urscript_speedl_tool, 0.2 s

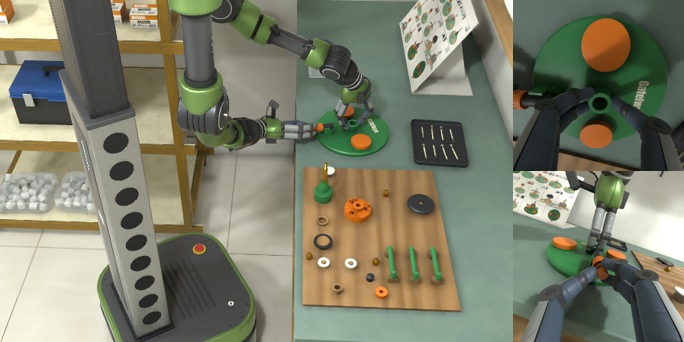R 150 1230 1466, 99 7 8, 10 -38 -92, 3, tips 0 -9 144, 12 12 146, -12 9 146. L 273 1231 1493, 0 100 1, 97 0 23, 24, tips 0 25 145, 12 -14 144, -12 -17 145. Base. Camera 2118, -1 69 72, 100 1 0

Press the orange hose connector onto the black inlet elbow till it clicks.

speedl(in_tool([0.001, -0.001, -0.013, 0.00, 0.00, 0.00]), a=5) # right
rq_move(255) # right
set_thumb([0.000, -0.014, 0.010]) # right
set_index([0.000, 0.005, 0.003]) # right
set_middle([0.000, 0.011, 0.008]) # right
speedl(in_tool([0.000, 0.000, 0.000, 0.00, 0.00, 0.00]), a=5) # left
rq_move(238) # left
set_thumb([0.000, 0.006, 0.009]) # left
set_index([0.000, 0.007, -0.003]) # left
set_middle([0.000, 0.009, -0.006]) # left
set_base([0.000, 0.000, 0.00])
